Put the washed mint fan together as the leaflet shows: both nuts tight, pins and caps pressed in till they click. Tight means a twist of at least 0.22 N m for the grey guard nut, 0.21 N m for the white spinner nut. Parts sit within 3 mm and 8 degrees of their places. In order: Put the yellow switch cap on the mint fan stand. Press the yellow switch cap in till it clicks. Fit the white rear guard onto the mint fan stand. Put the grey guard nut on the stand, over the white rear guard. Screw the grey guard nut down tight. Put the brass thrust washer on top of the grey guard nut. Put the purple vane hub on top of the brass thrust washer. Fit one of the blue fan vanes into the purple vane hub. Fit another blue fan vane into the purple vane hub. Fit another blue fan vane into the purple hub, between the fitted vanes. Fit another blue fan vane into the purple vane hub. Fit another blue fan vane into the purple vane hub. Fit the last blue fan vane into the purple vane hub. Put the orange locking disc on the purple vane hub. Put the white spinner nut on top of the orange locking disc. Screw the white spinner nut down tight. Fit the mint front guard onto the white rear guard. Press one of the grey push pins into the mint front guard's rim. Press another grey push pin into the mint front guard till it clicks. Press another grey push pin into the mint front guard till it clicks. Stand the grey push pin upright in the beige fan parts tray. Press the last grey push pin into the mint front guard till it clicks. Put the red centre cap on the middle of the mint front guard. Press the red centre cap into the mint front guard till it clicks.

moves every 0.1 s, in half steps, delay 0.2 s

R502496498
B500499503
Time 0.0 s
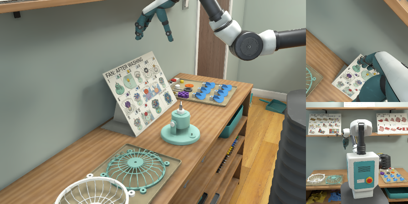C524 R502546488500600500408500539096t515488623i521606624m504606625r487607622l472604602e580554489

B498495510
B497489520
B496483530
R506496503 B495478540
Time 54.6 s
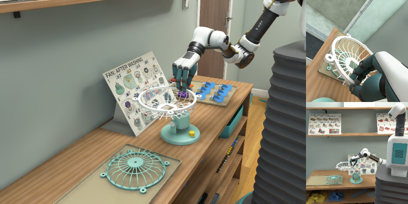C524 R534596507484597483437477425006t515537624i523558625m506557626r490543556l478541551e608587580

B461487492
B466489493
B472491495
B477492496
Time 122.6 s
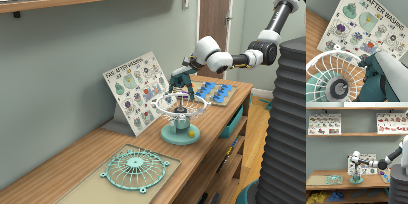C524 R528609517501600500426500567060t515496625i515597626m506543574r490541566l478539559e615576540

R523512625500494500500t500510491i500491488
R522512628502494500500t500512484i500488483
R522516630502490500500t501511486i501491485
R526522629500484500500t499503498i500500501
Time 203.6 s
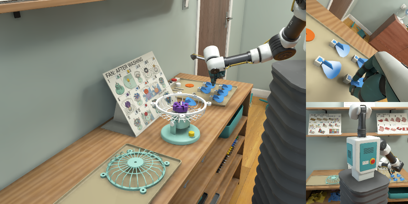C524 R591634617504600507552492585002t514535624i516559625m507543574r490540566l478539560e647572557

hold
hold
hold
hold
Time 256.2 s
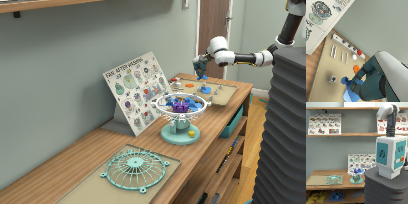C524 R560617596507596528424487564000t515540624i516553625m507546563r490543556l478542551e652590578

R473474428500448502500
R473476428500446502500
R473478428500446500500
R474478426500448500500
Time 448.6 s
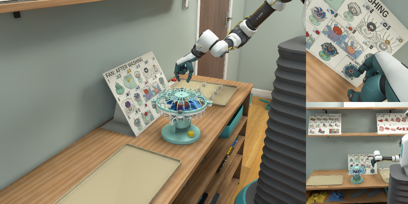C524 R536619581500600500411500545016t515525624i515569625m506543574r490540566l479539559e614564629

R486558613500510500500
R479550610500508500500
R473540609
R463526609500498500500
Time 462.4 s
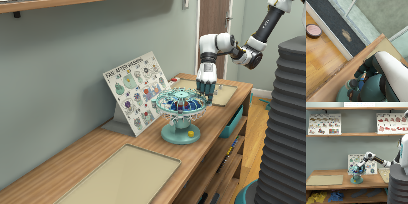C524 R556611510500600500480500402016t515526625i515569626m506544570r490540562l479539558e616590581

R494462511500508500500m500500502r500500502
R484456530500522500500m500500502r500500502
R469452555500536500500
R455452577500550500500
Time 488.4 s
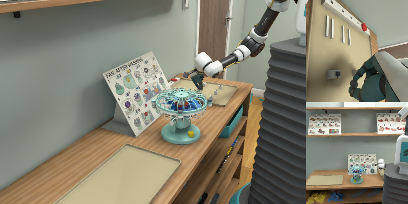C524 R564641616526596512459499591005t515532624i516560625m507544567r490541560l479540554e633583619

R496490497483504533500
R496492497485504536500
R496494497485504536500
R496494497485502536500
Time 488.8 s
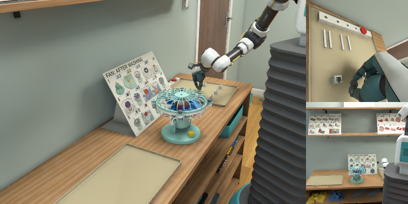C524 R562640615501600501462499592005t515532624i516560625m507544567r490541560l479540554e639575630

R494496497485502536500
R495498495485504536500
R495498495487504536500
R494500497487502536500
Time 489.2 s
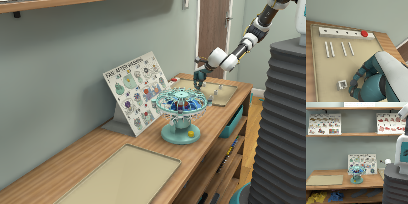C524 R560640614478597492464500593005t515532624i516560625m507544567r490541560l479540554e645569636

R493502497485502536500
R493502497485504536500t501506498i501495498m500500499r500501499
R493504497487504536500t501505499i501496499
R495504495487502534500t501504499
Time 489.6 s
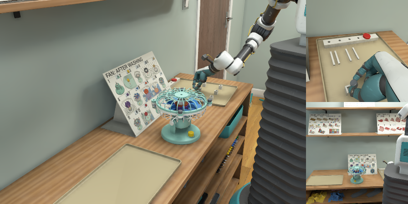C524 R557640614451585483466500594005t515533624i516560625m507544567r490541560l479540554e651569637

R497502495492502523500
hold
hold
hold
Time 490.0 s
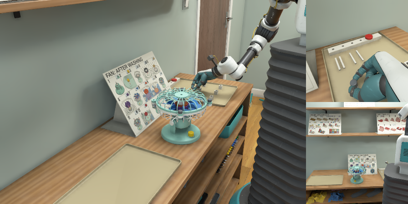C524 R556641613440577480468500595005t516532624i516560625m507544566r490542559l479540554e655570635

R498506498
R498512498500498500500
R498514498
R498512498
R498510498
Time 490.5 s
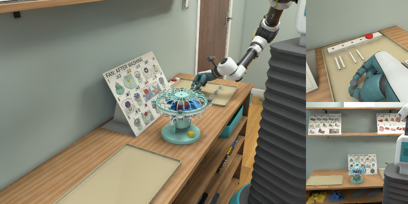C524 R556643613440577479467500594005t516532624i516560625m507544566r490542559l479540554e656571633

R500508498
R500510498
R501510496
hold
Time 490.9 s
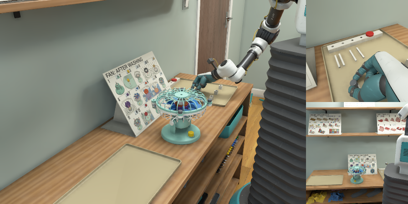C524 R556646613440577479467500594005t516532624i516560625m507544566r490542559l479540554e656573632

R498500498
Rt500506498i501495498
Rt500508498i501494498m500500499r500501499l500501499
Rt500510497i501492498m500500498r500501498l500501498
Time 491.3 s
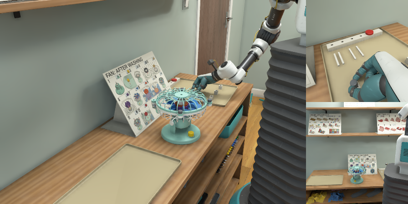C524 R557646613440577479467500594005t516532624i516559625m507544566r490542559l479540554e656574631

Rt500511497i501491498m500500497r500501498
R498500498i501491497m500501498r500501498l500501498
hold
hold
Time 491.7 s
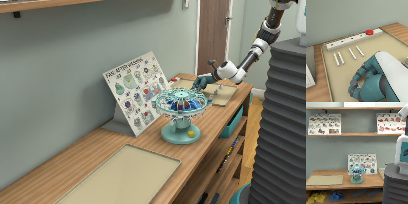C524 R557646613440577479467500594004t516533624i516559625m507544564r490543557l478541552e656574631

hold
Rt500505499i501495499
Rt500499500i500500501
Rt500498500i500502500
Rt500496500i500504499
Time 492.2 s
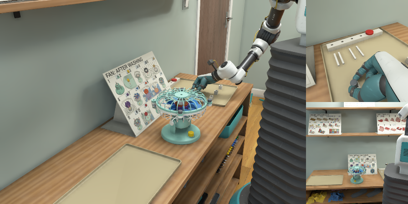C524 R557646613440577479467500594006t516532624i516560626m507545563r490543556l478542551e656574631

Rt499494500i499507499m500500502r500499502l500499501
R498498498t499493500i499507500m500497504r500500504l501498505
Rt498493500m500499504r500499504l500499503
Rt499498500m499499507l501498503
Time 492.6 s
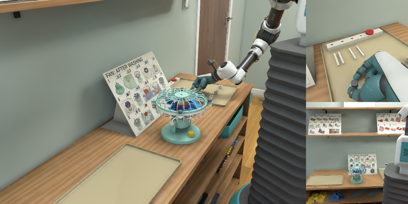C524 R556647613440577479467500594013t516527624i516565625m507545565r490542558l478541552e656574631

Rt500501500m499500506r500497504l501498503
Rt500502500m500500502r500498504
R498496498503500493500m500500502
R496492497508500477500r500500502l500500501
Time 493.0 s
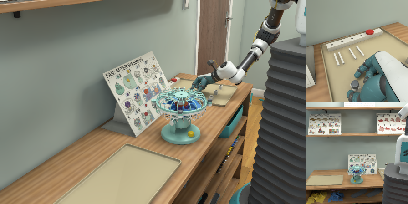C524 R556647613440577479467500594016t515524624i515569625m506543572r490540564l479538557e656574631

R493490495512502468500l500500501
R493490495513500464500m500501501
R495492495513500464500m500501501l500501501
R495492495513500464500r500500501
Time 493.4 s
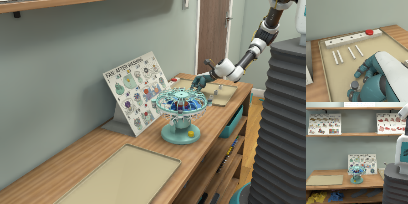C524 R556646613453587484467500594016t515525624i515569625m506543573r490540565l479538558e651574631

R495494493513500464500
R495494495515500464500
R495494495515500464500
R493496495513500464500
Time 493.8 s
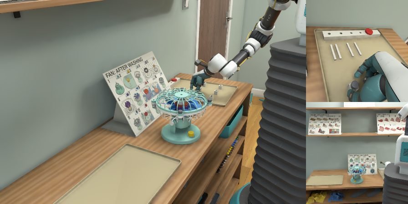C524 R556646613481598493467500594016t515525624i515569625m506544574r490540566l479539559e643577628

R495496495510500471500
R496498497505500485500
R500498498
hold
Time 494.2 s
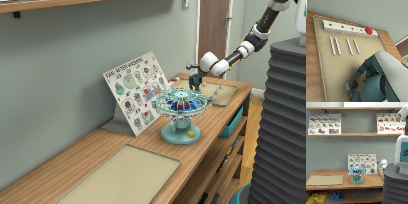C524 R556645613500600500467500594016t515525624i515569625m506544574r490540566l479539559e636581623

hold
R501496496t500504500i500496500
R501498494502502500500
Rt500504500i500496500
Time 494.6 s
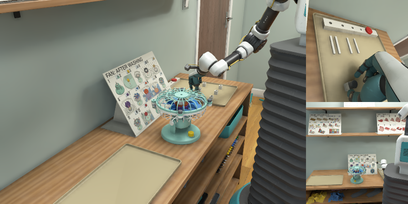C524 R556645613500600500467500594015t515526624i515568625m506544574r490540566l479539559e637581623

R501498496t500503500i500496500
Rt500503500i500496500
Rt500503500i500496500
Rt499503500i500496500
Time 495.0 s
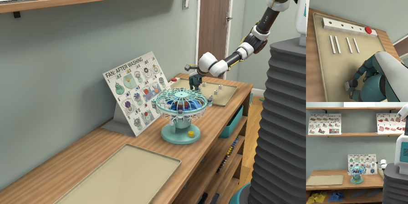C524 R556645612500600500467500595008t515530624i516563625m506544574r490540566l479539559e637582622

R500496498t499503500i500495500
R500490498t500502499i500497499
R500482498t501506498i501494497m500500498r500501498l500500499
R500478498t502511497i502490496m500500497r500500497l501500497
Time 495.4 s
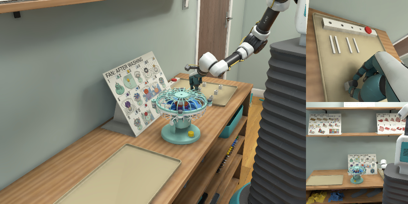C524 R556645613500600501468500595005t515532624i515560626m506544574r490540566l479539559e637581622

R500478498m500500497r500500497
R500472498m500500497r500500497l501501497
R498470498m500500497r500500497
R499478496m500500497r500500497l500500498
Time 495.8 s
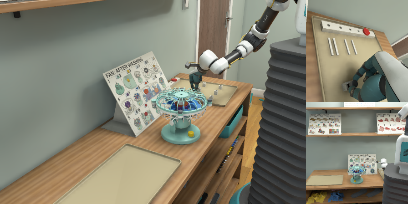C524 R556640613500600501467499595004t515533624i516559625m506544571r490540563l479539556e636579625

Rm500500497r500500497l500500498
hold
Rm500500497r500501497l500501498
R499496496500498500500
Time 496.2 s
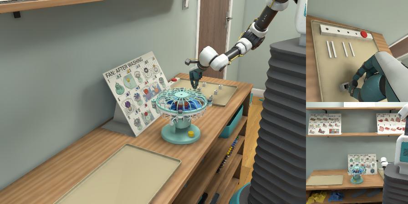C524 R556638612500600501467500595004t515533624i516559625m506544567r491540559l479540554e635578627

R493488484500488500500m500500497l500501498
R487478471500474500500r499501499
R478468453500460500500
R473462440500450500500
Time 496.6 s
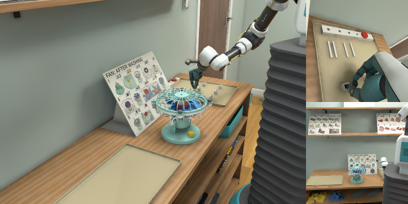C524 R555636610500600500459500591004t515533624i516559625m507544564r490541557l479541551e635578627

R468456431500444502500m500501499r500502499l500501500
R469454429500440500500
R467452427500440500500
R467452427500438500500
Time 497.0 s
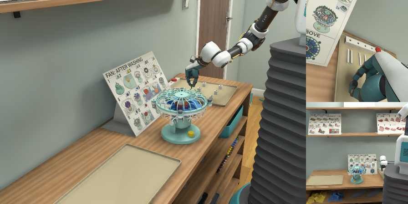C524 R549628597500600500427500569004t515533624i516559625m507545563r490543556l478542551e634579625

R467452427500438500500
R467452427500438500500
R467452427498440500500
R465452426498438500500
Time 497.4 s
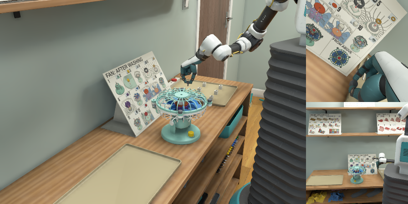C524 R542619584500600501407500536005t515533624i516559625m507545563r490543556l478542551e629579623

R467452428500438500500
R467452427500438502500
R467450427500438502500
R467452427500440500500
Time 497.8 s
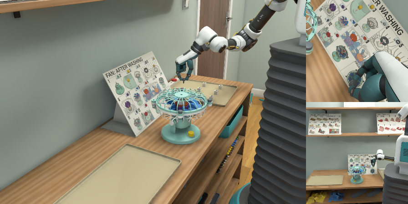C524 R534609567500600500401500486005t515533624i516559625m507545563r490543556l478542551e620578620

R467452427500440500500
R469454429498440500500
R472456436498444500500
R476462444500452500500t502510497
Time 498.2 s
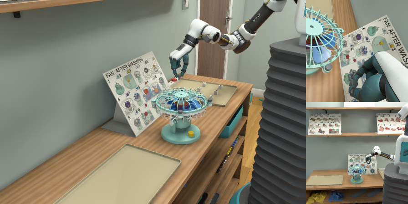C524 R527599552500600500416500445005t515533624i516559625m507545563r490543556l478542551e608579611

R480470455500462500500
R488478467500474500500
R495486483500486500500
R501492494
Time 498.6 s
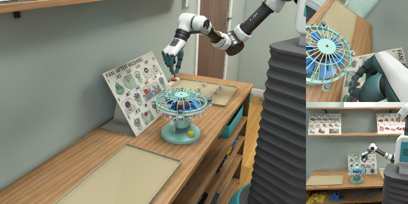C524 R522593543500600500435500424004t516533624i516559625m507545563r490543556l478542551e599578600

R502496498
hold
B501500499
B507504494
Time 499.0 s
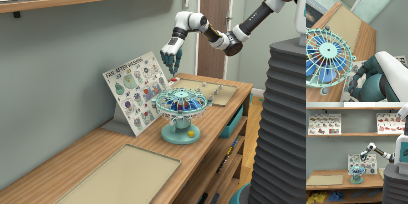C524 R522593542500600500437500423004t516533624i516559625m507545563r490543556l478542551e598578599

B517510487
R499498494500500500500 B528515479
B534517475
B532516476
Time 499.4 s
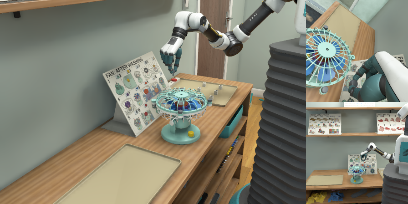C524 R520592542499600500434499425004t516533624i516559625m507545563r490543556l478542551e597578595

B524513482
B513507491
hold
hold
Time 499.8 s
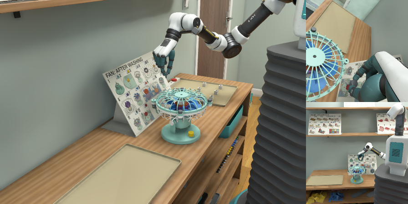C524 R512593538500600500430501428004t516533624i516559625m507545563r490543556l478542551e594577590

hold
hold
hold
hold
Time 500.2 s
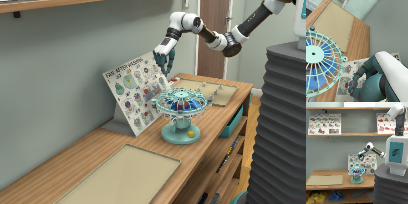C524 R514592541500600500430500428004t516533624i516559625m507545563r490543556l478542551e594578590

hold
hold
hold
hold
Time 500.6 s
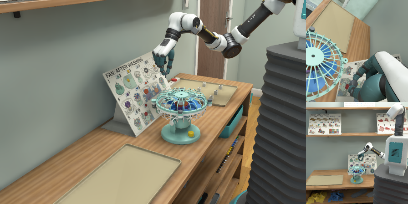C524 R513593539500600500430500428004t516533624i516559625m507545563r490543556l478542551e594578590

R493498484500488500500
R482502466500474500500
R471506452500462500500
R463510446500454500500
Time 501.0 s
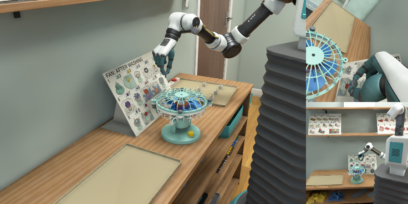C524 R512593538500600500434500425004t516533624i516559625m507545563r490543556l478542551e591578585

R464516442500448500500
R469522441500446502500
R478524447500450502500
R484524454500456502500
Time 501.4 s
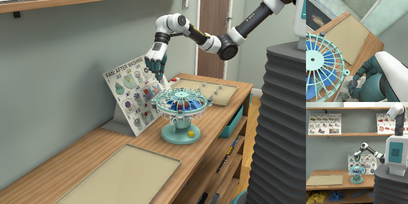C524 R504597525500600500468500405004t516533624i516559625m507545563r490543556l478542551e581574568

R490522466500468502500
R494522478500478502500
R498524489
R501526496
